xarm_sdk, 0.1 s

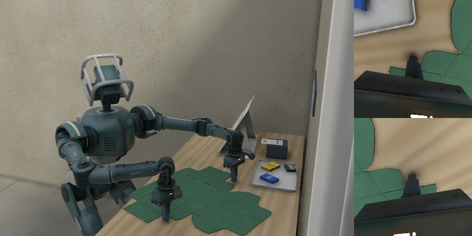R 561 -126 16, 1 -4 -100, 1 -100 4, 0. L 557 325 15, 0 3 -100, 1 -100 -3, 0. Base. Camera 1428 -951 768, -67 69 -28, 72 70 -1
right.set_servo_cartesian([560.6, -126.0, 16.5, 177.5, -0.5, 0.3])
right.set_gripper_position(0)
left.set_servo_cartesian([557.2, 325.5, 15.3, -178.2, -0.2, 0.7])
left.set_gripper_position(0)
base.move(0.0, 0.0, 0.0)

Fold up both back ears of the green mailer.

right.set_servo_cartesian([560.6, -126.0, 10.5, 177.5, -0.5, 0.4])
left.set_servo_cartesian([557.2, 325.5, 9.3, -178.2, -0.2, 0.6])
base.move(-0.1, 0.0, 0.0)
